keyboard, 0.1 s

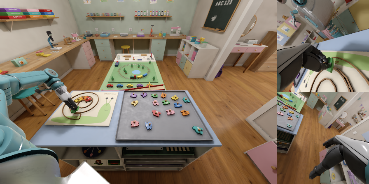R 521 178 -139, 0 100 0, 49 0 87, 96, tips 15 -12 123, 21 106 124, 4 106 125. L -411 454 382, 17 98 -3, -79 15 60, 3, tips 15 -38 125, 23 -56 125, 6 -57 126. Base. Head 29 41. Camera 529, 0 65 76, 100 0 0

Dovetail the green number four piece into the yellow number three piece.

L> a2 x3 thumb -1 0 0
